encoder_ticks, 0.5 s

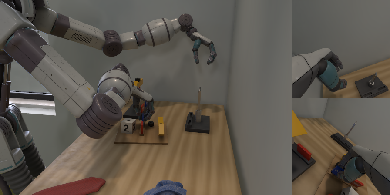R joints 52 19 -76 109 9 -99 86, 549 91 60, 0 0 -100, 98 -20 0, 3, tips 22 47 153, 33 70 155, 9 69 155. L joints 72 25 -26 53 66 -77 -10, 915 254 309, -14 -34 -93, -92 38 0, 41, tips 21 -28 153, 30 -88 154, 6 -89 154. Torso joints 558. Base. Camera 337 -1180 549, 17 94 -29, 98 -18 0
2642,2267,1181,3289,2153,927,3031,3,22,47,153,33,70,155,9,69,155,2865,2335,1748,2653,2797,1170,1939,41,21,-28,153,30,-88,154,6,-89,154,558,0,0,2048

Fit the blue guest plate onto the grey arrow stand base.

2705,2240,1238,3260,2218,883,2995,0,24,65,147,33,62,152,8,60,151,2865,2333,1747,2647,2797,1172,1936,41,22,-28,153,30,-89,154,6,-89,154,559,0,0,2048
